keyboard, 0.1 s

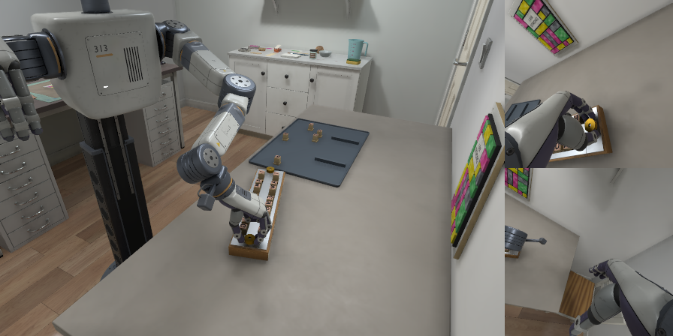R -348 173 445, 0 100 0, 73 0 -69, 96, tips 15 -12 123, 21 106 124, 4 106 125, -13 107 122, -28 104 102. L -4 520 564, 0 100 0, -100 0 -6, 22, tips 15 -29 125, 24 -65 126, 6 -67 126, -10 -40 66, -21 -39 60. Base. Camera 1434, 0 50 86, 100 -1 0

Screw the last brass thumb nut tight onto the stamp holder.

L> a1 f1 e7 x7 thumb 0 -2 0 index 0 3 0 middle 0 -2 0
